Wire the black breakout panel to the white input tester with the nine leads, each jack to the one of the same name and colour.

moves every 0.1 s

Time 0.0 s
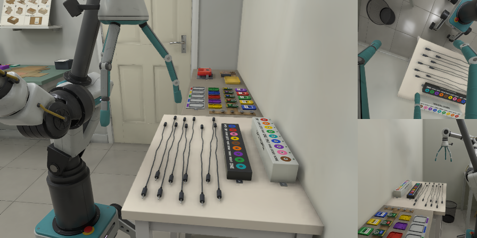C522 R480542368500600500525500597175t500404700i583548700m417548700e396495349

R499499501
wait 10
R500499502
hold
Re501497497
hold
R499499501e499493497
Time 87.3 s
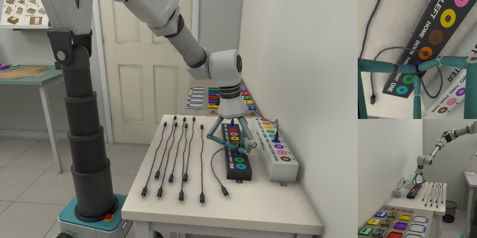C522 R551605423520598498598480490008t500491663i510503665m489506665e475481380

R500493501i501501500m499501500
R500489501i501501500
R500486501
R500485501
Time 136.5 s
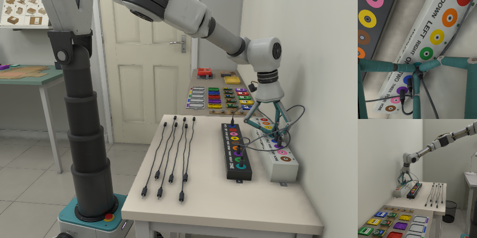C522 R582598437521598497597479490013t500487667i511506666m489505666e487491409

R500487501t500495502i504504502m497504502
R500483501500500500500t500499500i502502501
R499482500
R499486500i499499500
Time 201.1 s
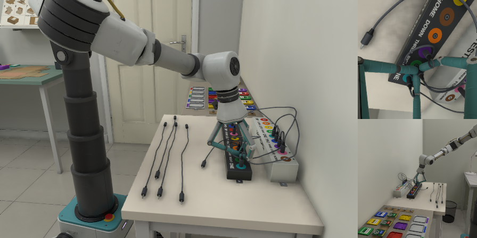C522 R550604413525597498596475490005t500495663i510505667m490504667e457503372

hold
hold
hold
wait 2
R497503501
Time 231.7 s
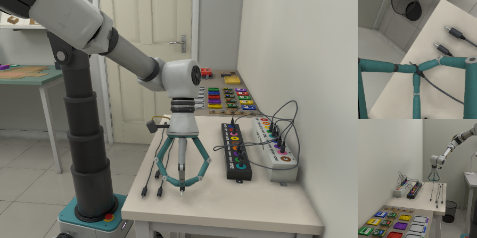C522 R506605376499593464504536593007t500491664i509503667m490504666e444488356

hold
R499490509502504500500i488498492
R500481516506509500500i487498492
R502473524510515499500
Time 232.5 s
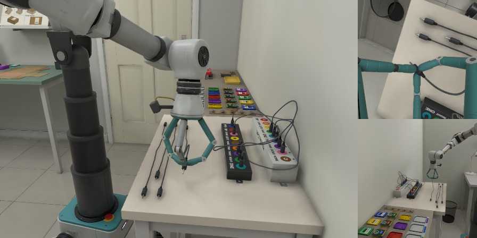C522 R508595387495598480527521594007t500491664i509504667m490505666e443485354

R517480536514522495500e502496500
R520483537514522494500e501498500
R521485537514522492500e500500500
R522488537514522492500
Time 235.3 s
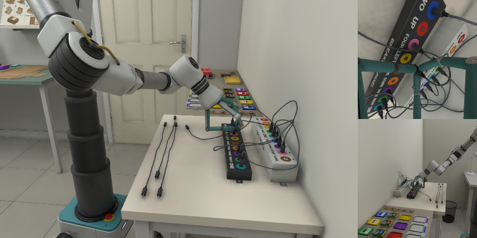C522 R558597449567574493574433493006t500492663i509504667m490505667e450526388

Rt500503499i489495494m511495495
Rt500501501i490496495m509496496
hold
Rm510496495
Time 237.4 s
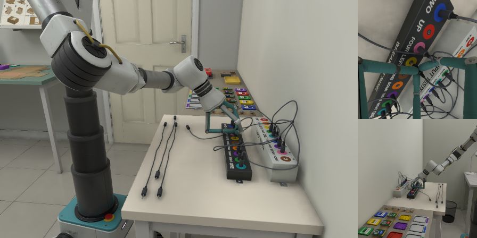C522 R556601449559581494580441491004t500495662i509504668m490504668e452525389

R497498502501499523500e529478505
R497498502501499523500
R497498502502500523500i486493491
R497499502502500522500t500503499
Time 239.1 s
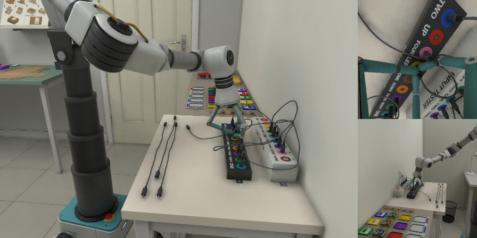C522 R553605449524597497596475490005t500496663i509504667m488503668e465517396

R497502500t500490503i499501498m503502497
R497501500t500479505i512509500m491509499
R498500501t500477504i516511500m486511500
R499497501i517510501m484510501
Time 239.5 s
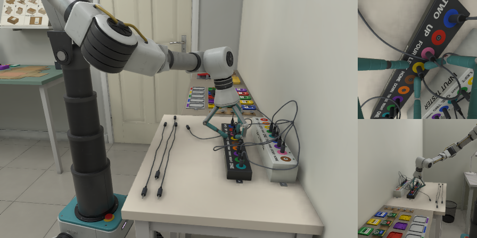C522 R553606449524597497597476490039t500473667i521513667m478513667e465517396

R500495502i512507500m493504500
R500495501i508504500
R500493501
R499487501i498499500e503493494
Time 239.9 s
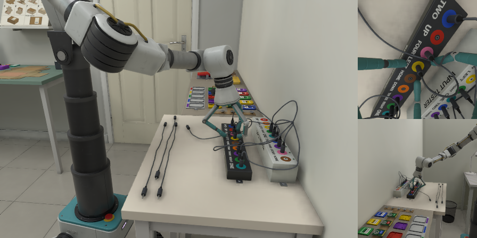C522 R553604449524597497597476490051t500470668i531518667m474515667e465517395

R499478501i496497500
R497466503i495497500
R494456506
R486450514501504502500
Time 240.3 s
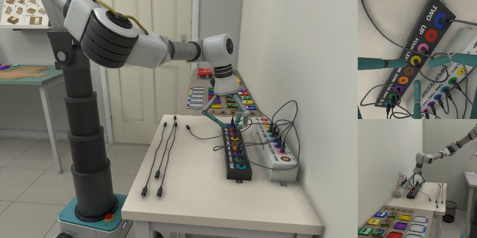C522 R552594450524597497597476490047t500470668i526515667m474515667e466514393

R479450521501508504500
R473460526501514507500e509493507
R470472529502519509500
R470483530502522511500
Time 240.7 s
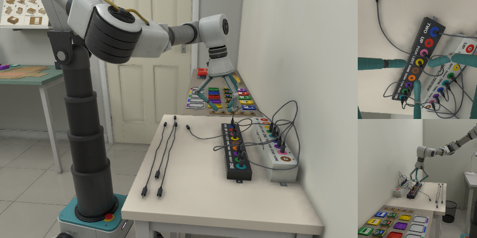C522 R544583457517598496595482476047t500470668i526515667m474515667e468512393

R469490531503524511500
R469496531504524511500
R468500531505524511500
R469503530506524510500
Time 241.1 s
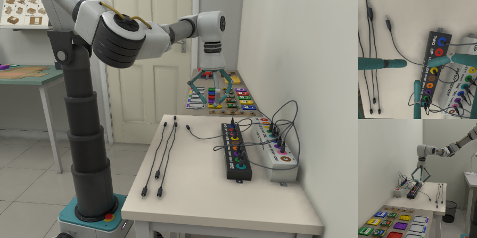C522 R534582467505600497587495451047t500470668i526515667m474515667e469515400

R469506530506524510500
R470508529507524509500e491518513
R471511529507524509500
R472514528508524509500
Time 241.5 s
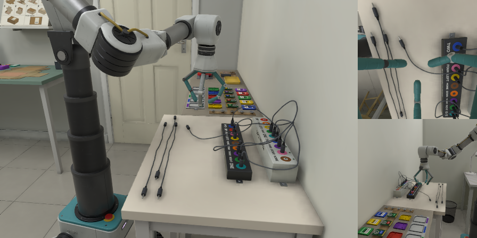C522 R524584476495600505572507431047t500470668i526515667m474515667e466521405

R473517527509525508500
R474521526509525507500
R476525523510525506500
R480529520510524506500
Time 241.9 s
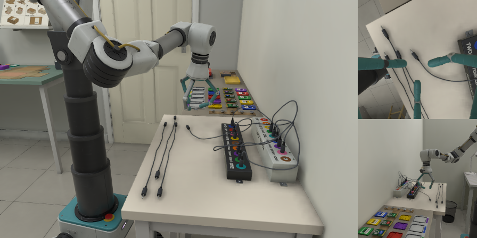C522 R516591484490598517550520416047t500470668i526515667m474515667e460529408

R484533517510524505500
R488536513510524505500
R491539509510523504500
R494538505509519502500
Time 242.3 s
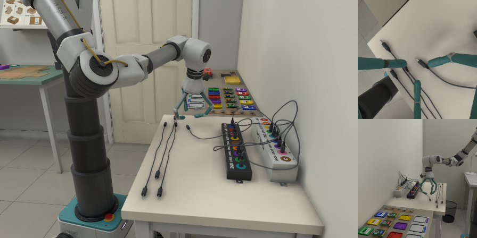C522 R512602489491595530526531409047t500470668i526515667m474515667e450537409

R497534503506513501500e479512498
R499524502
hold
hold
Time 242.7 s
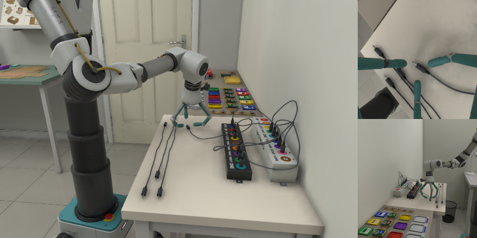C522 R512609490493594534519535408047t500470668i526515667m474515667e445540409

hold
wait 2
R500503499t500505500i496497500m504497500
R500508498501499500500
R500511498t500505500i496498500m504498500
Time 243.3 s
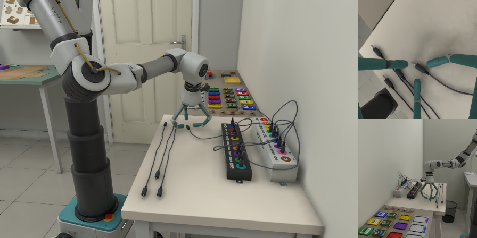C522 R512611489493594534519535408039t500474668i523513667m477513667e445540409

R500511499501499500500t500505500i496498500m504498500
R500508500t500505500i496498500m504498500
R499505501t500505500i496498500m504498500
R499503502t500505500i496498500m504498500
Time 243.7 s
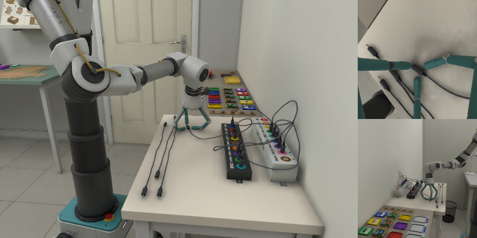C522 R512613489492593535519536409028t500480667i518510667m481511667e444540409

R499502503t500505500i496498501m504498501
Rt500505500i496498501m504498501
R498501504t500501500i496498501m504498501
Rt500499500i496498501m504498501
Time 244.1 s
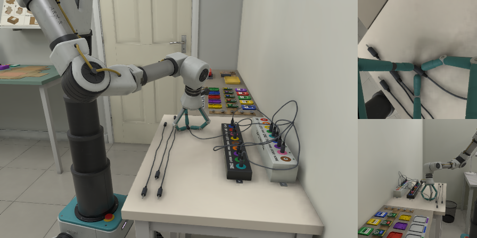C522 R512614489493593535520536409017t500486668i513508667m486508667e444540409

Ri496498500m504498500
R499501502i496498500m504498500
Ri500500501m504498500
R499497502t500504498i497498498m503499498
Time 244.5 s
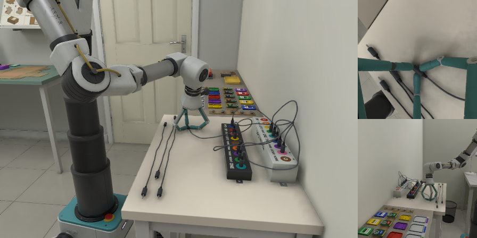C522 R512614489493593535520536409013t500484667i510506667m489505667e444541410

R499494502t500507496i493496496m507497496
R499488502t500510494i488494493m510495493
R499482501t500507496i489495494m510495494
R499477500t500503499m511496494
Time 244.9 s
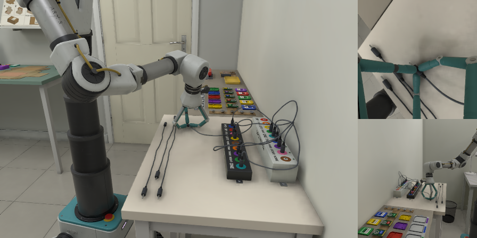C522 R512611490493593535520536409006t500492662i509504667m490504666e444540409

R499475500t500500501i489496493
R500480501m512496493
hold
Rt500500501i488497493m512497493
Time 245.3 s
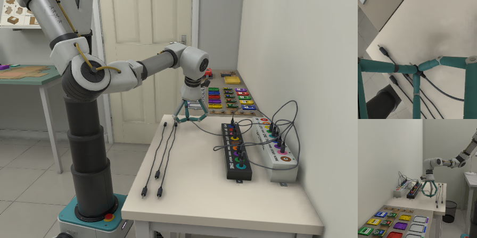C522 R512605490493593535520536409006t500492663i510503667m490504666e445540408

hold
Rt500500501
R499499501
R499497501500499500500i488498493
R499487501498498499500t500500502
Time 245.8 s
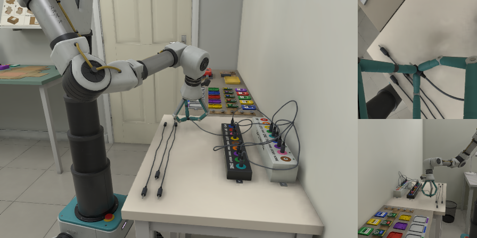C522 R512605490492593535520536409007t500492663i510503667m490504666e445540408

R499474501497495499500m513497493
R499457501494492498500i487498492e520486496
R498443501492488497500m513497492e528480497
R498432501489485496500m512498492e535475499
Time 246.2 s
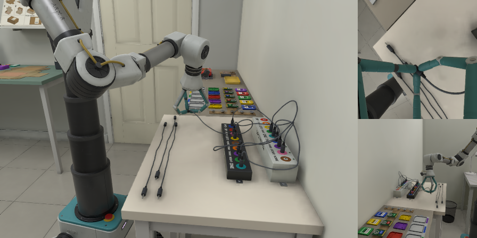C522 R512594489492595530527531409007t500491665i509504667m490504667e450536407

R498427501488483496500e543466497
R499424501488482495500e553451490
R501423499488482494500e560434483
R506424496488482494500e562419480
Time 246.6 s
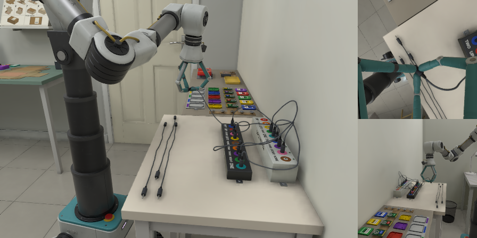C522 R512572488493598517545518412008t500491665i509504667m490505666e464524405

R512426492488482494500e560407481
R523431488488482493500e553400483
R532437484489482493500e541406487
R543446479490482492500e529422493
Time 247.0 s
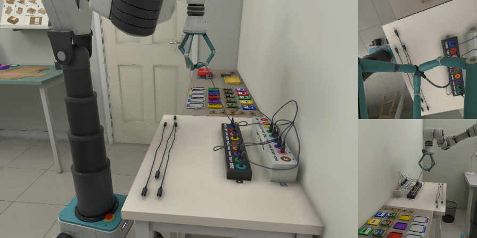C522 R518551484499600504562503421008t500491665i509504667m490505666e482495400

R550454475491483492500i487498492e519434494
R556464473491483491500e513443495
R561471471491483490500t500500501m513497493e509454497
R563476470492483490500e506464498
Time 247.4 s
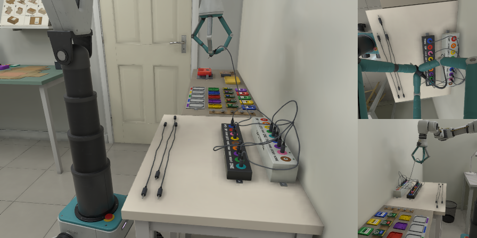C522 R536538475509599495575490434008t500491665i509505667m490505666e487476399

R564479470492483489500
R564482470493483489500
R564486470493483488500
R564496471494483488500
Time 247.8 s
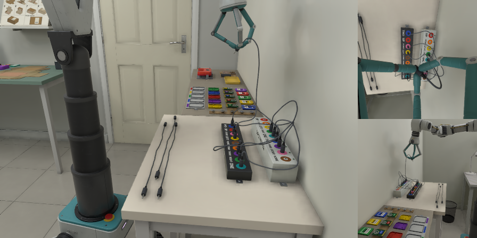C522 R556533465521597490584477450008t500491665i509504667m490505666e488469398

R563509471494482487500
R557527475495482487500t500499501
R549543479495482487500
R537557486496482486500m513498492
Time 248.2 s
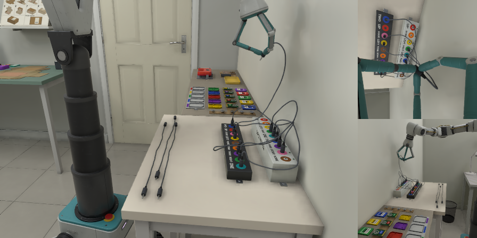C522 R576538457534593490588464468008t500490665i509504667m490505666e488472398

R527566491497483486500
R518572496498484487500
R513574499498486489500e487544499
R510574500499490492500e489540505
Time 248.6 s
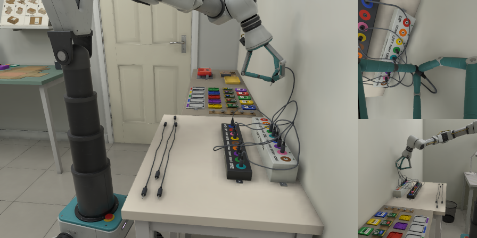C522 R585559454548588494586452484008t500490666i509504667m490505666e484485396

R509572501e493537514
R507566501e495534518
R506559501e496530520
R504547501
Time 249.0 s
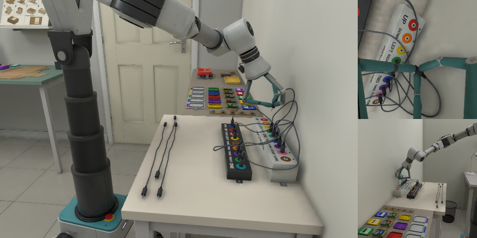C522 R588580455551586497585449489008t500489666i509504666m490505666e482495401

R502536501t500507496i488494494m512494494
R500522501
R499512501
Rm513494493
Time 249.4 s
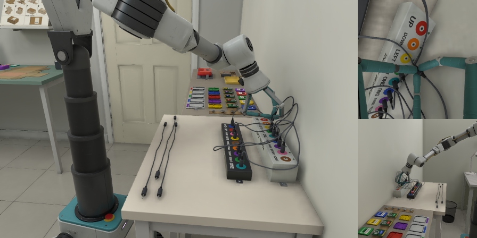C522 R589590454551586497585449489006t500493663i509504668m490505667e481500404

Rt500504499
hold
R499499501
Rt500503500i486494492m513494492
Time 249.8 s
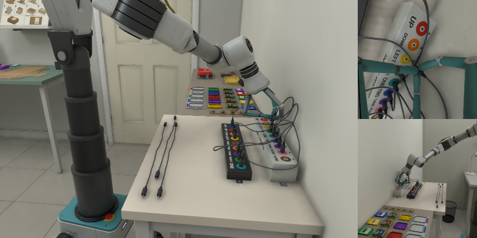C522 R589590455552586497585448489005t500495662i509503668m490504668e481501405

R498499501
R496501501501500500500
R494503502502501500500
R495505502
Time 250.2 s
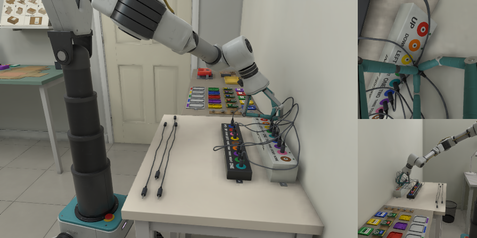C522 R588591455552586497585449488004t500495662i509503669m490504668e481501404

R496506502
R498505501
R500503502
R502501505
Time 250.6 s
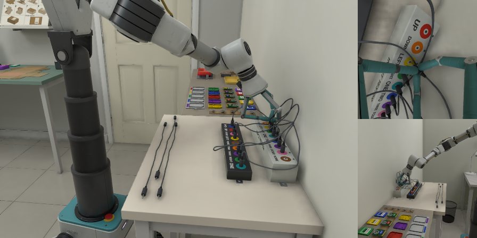C522 R587593455551586498585449487004t500495662i509503669m490504668e480502404

R503500509
R503499511
R502499510
R502499508
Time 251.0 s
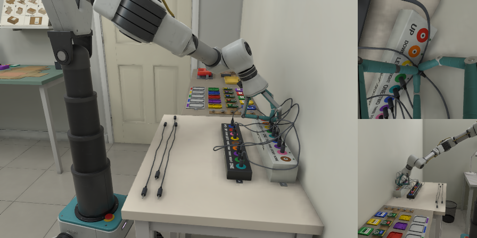C522 R588593457551586498585449487004t500495662i509503669m490504668e481503407

R501498506
R500497505
R499495501
R498493496
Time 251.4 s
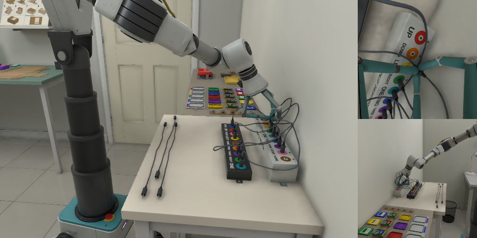C522 R589593459551586498585449487004t500495662i509503669m490504668e481503408

R497491492
R498492490e499493489
R499493491
hold
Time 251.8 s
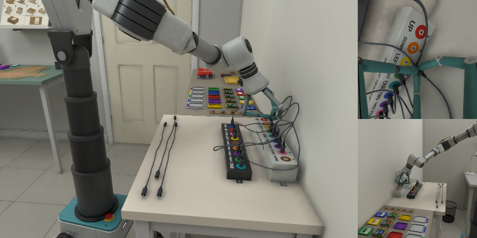C522 R588591456552586498585449487004t500495662i509503669m490504668e481501405

hold
hold
hold
R499501500501500500500
R498503500
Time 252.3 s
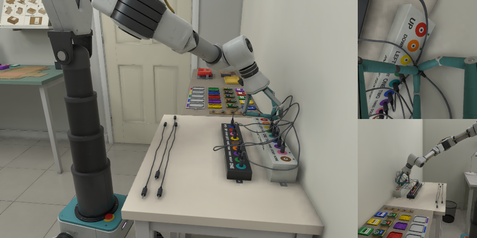C522 R589590455552586498585449487004t500495662i509503669m490504668e481500404

R498505500
R497506501
R497506501
R497506502
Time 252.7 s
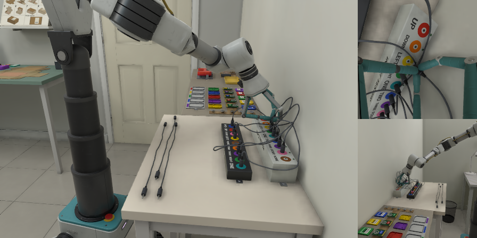C522 R588592455551586499585449486004t500495662i509503669m490504668e480502404

R497504502
R498503502
R498503501
R497503501
